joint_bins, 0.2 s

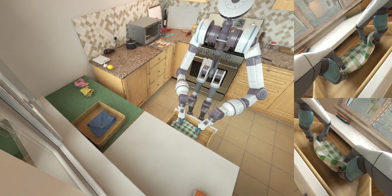R joints 24 12 -32 91 7 -52 14, 659 -5 700, 11 4 -99, 93 35 12, 0, tips 23 47 152, 30 68 154, 6 67 154. L joints 26 35 -37 93 25 -42 18, 659 187 702, 11 -4 -99, -93 34 -12, 7, tips 22 -45 153, 31 -72 155, 6 -73 154. Torso joints 548. Base. Camera 1465 237 1859, -54 -45 -71, -62 79 -4

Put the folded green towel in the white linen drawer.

128 128 128 128 128 128 128 0 128 128 128 128 128 128 128 128 128 129 129 128 129 130 124 128 115 127 150 130 128 114 129 128 118 128 128 128 128 128
